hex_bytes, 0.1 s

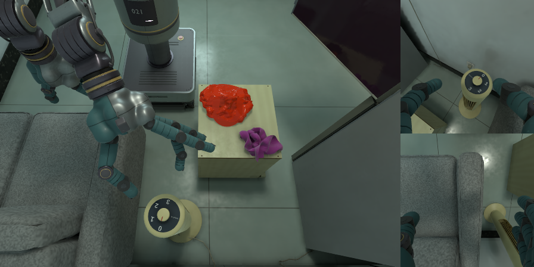R -445 709 450, 0 100 0, 100 0 0, 202, tips 0 -119 232, 37 116 235, 0 116 235, -37 116 235. L -116 563 122, 38 65 -66, -86 -1 -50, 109, tips 0 70 232, 37 -158 212, 0 -67 234, -37 -164 207. Camera 1550, 1 92 39, 100 -1 0

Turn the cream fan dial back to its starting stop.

done
